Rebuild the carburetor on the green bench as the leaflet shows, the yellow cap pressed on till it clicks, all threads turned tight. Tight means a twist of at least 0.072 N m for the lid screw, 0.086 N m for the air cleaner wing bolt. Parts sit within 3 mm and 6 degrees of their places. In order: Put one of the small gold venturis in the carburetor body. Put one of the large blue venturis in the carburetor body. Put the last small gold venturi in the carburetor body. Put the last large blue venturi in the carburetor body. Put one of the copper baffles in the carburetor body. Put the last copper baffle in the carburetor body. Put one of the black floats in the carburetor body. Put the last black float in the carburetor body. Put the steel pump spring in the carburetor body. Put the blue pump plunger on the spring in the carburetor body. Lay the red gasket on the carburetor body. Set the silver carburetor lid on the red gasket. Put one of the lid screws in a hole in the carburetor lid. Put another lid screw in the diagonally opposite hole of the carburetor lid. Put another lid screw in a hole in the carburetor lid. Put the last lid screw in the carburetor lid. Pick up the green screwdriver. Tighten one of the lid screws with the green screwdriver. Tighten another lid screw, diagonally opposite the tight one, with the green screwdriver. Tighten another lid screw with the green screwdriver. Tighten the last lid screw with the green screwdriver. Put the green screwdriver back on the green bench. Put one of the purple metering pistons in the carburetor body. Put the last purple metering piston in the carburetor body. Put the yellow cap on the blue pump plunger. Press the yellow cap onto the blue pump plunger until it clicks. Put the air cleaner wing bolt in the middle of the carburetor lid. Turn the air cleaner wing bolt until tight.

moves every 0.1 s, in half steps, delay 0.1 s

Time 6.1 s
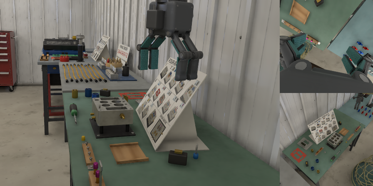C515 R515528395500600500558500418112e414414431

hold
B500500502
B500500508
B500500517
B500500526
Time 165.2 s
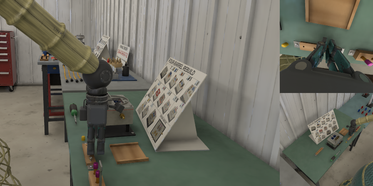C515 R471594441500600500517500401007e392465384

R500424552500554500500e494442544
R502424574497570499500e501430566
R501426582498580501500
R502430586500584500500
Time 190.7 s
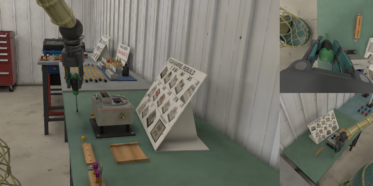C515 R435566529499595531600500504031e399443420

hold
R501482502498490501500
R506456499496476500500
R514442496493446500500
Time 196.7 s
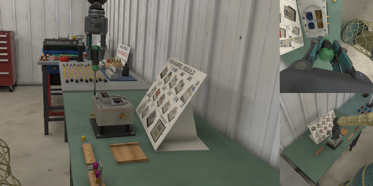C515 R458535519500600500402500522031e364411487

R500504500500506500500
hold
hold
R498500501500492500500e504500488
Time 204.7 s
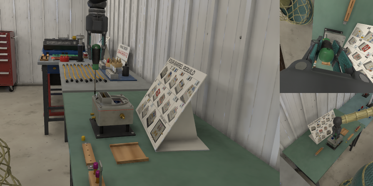C515 R459535518500600500592500540031e406457413

R502500503501390502500e525552484
R500498504501392502500
R500502504500424500500e519536493
R499506503500470500500
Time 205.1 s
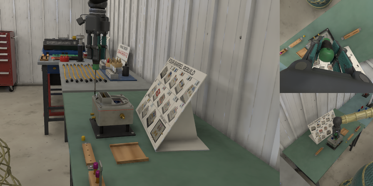C515 R459535518500600500536500593031e411467410

R498508501500526500500
R499504498500574500500e485468510
R498504497499600498500e480458513
R498504497497608499500
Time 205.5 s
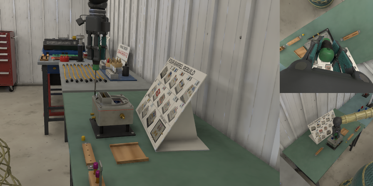C515 R459535518500600501562500579031e408462411

R496504498497610499500e476448522
R496506498497610499500
R496506498498610501500e473446529
R497506499498612501500e471446532
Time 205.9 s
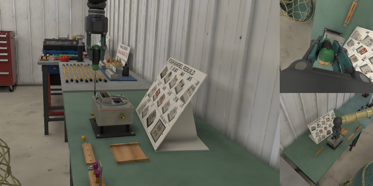C515 R458535518500600501600500509031e403450415

R496506500497612499500e469444538
R496506500497614499500
R497506502497614499500e466440552
R499506503496616500500
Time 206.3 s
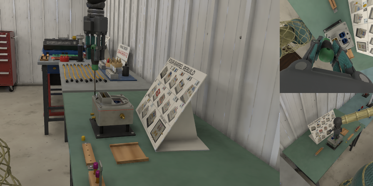C515 R458535518500600501573501432031e395438423

R499508503496618500500e461440567
R499508503497620499500e459442570
R501508502497620499500e459444578
R503508501496610500500e466456571
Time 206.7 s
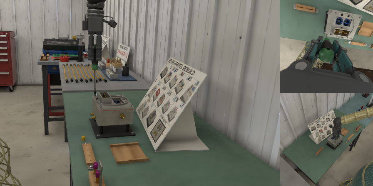C515 R457535519500600502495502400031e386426437

R503508501496596500500e473468559
R502508499496594500500e470468566
R502508499497604499500e464462582
R500508500496614500500e457462598
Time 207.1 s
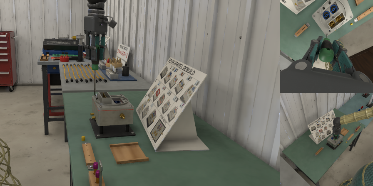C515 R458535519500600502428501430031e379418450

R501508502496620500500e456466607
R502508499497622502500e457474612
R502508499497620502500e459482613
R503502501497604499500e463488596
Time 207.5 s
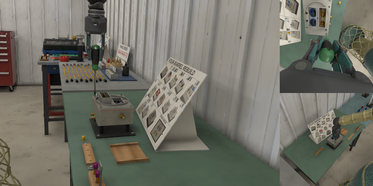C515 R458536519499600501401499512031e370412472

R500502500497560499500
hold
hold
R500498500500494500500
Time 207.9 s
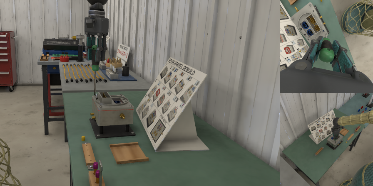C515 R458536519500600501412499547031e367412479

R499496503497482499500
R498494504498444501500
R496496500501406502500e531510414
R495500496503390501500e542518394
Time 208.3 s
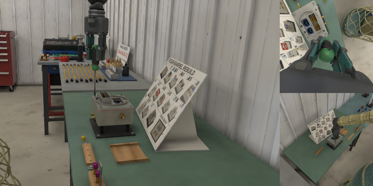C515 R458535520500600499402500519031e371412470

R497500495503386501500
R497498499503386501500e545532401
R497498499501386502500e547538405
R500500496501386502500e547544409
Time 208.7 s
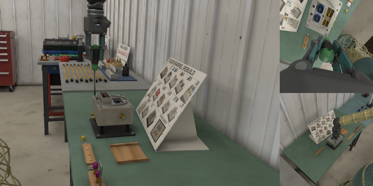C515 R457535519500600500421500438031e380419449

R500500496501386502500
R500500496501386502500e545554420
R501498497501386502500
R503500498501386502500e543558433
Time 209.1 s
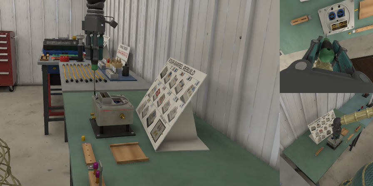C515 R457535518500600500496500400031e390430432

R503500498503386501500
R503500501503386501500e540562447
R503500501500386500500e539562452
R504500500500390500500
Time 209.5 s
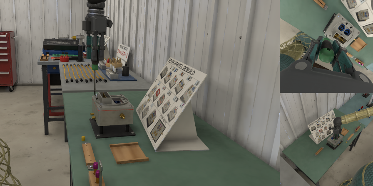C515 R458535518500600500573500432031e398443420

R504500502501390502500e534556467
R504498502501390502500e533558470
R504500502501392502500
R502500503501392502500e528554480
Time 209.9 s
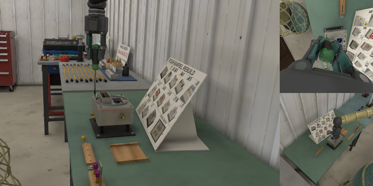C515 R459535517500600500600500508031e405455414

R501500506502392499500
R501500506502392499500e525552484
R500500504501390502500
R500504504501420502500e519536493
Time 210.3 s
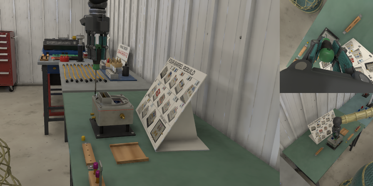C515 R459535518500600500562500578031e411466410

R499506503500464500500
R498506501499520498500e498496501
R499504498499570498500
R498504497500600500500e479458511
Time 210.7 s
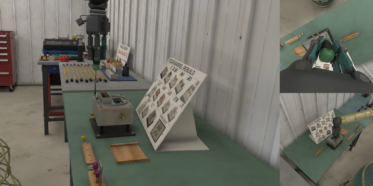C515 R459536518500600500553500585031e410465410

R498506497498608501500
R498506497498608501500e477452519
R496506498497608499500e478452521
R496506498497610499500
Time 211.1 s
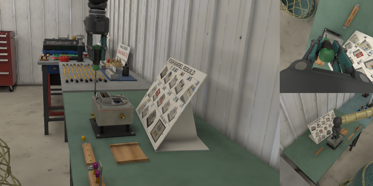C515 R459536518500600501598500521031e405455413

R494506499498612501500e471446530
R494506499498614501500
R494506499498614501500e469444541
R496506500497614502500
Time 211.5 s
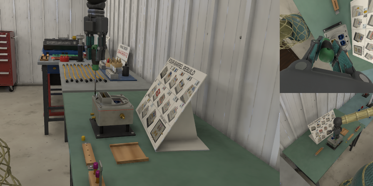C515 R458536518500600501581500442031e398442420

R496506500497614502500e467442553
R496506500497618499500e463442558
R497508502497620499500
R498508504496620500500e458440580
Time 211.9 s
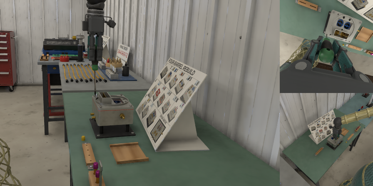C515 R457535518500600501508501400031e389430431

R499508506496620500500e459446585
R500508504496620500500e456448591
R501508502497620502500e455452599
R503508501497620502500e456460603
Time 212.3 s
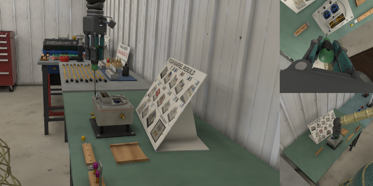C515 R457535519500600501428501431031e380419449

R503508501497622502500e458466606
R503508501496620500500e458472611
R506502501496620500500e458478611
R504502500496616500500
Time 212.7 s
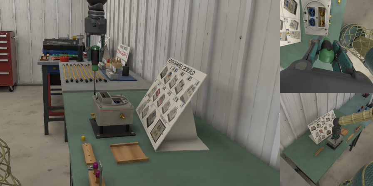C515 R458536520500600501401500513031e371413471

R502502499497580499500
R500502500497532499500
hold
hold
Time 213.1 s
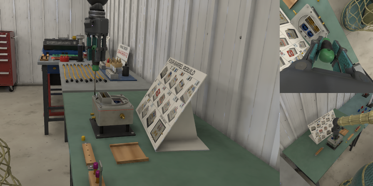C515 R458536520500600501418500557031e367412481

R500498500498494501500e503500493
R498496504498480501500e507500484
R497496502500444500500e517504452
R494498501501406502500e531510414
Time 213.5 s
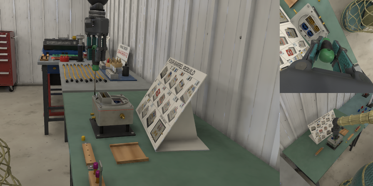C515 R458536520500600500411500546031e369412476

R493498497501388502500
R495498496503386501500e541522396
R494498499503386501500e546530396
R495500496501386502500
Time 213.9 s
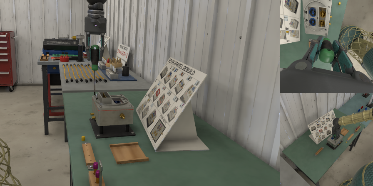C515 R457536520500600500406500466031e377416455

R499500494501386502500e546542408
R499498494501388502500e547550409
R499498494501388502500
R501500494501386502500e543556426
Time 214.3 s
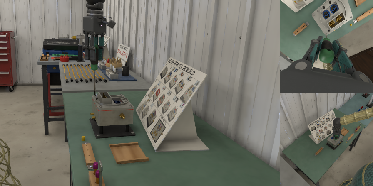C515 R457535518500600500464500407031e387426436

R502500496501386502500
R504500495501386502500e541560437
R505500497503386501500
R506500499503386501500e539562450
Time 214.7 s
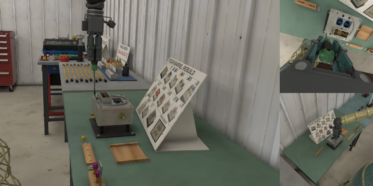C515 R457535517500600500548500412031e396439422

R506500501501388502500e537562458
R506500501500390500500
R506500501500392500500e531556471
R505498504501392502500
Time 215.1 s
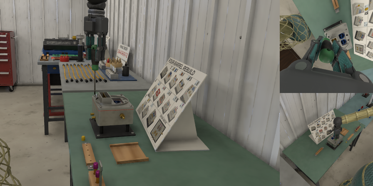C515 R459536517500600500597500477031e403452414

R505500504501390502500e529554479
R505500504501390502500e529554482
R503500505500392500500
R503500508502392499500e524548490
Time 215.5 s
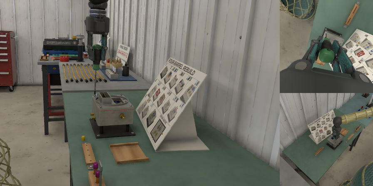C515 R460535517499600500583501556031e409463411

R500504507503420501500e521542492
R499508503501464502500
R500506500500520500500
R498506497497570499500e486472508
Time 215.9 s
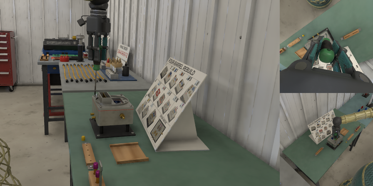C515 R460536518499600501551500586031e411467410

R497506495497600499500
R497506495497608499500e476452515
R495506496497610499500
R493506497497610499500e475450520
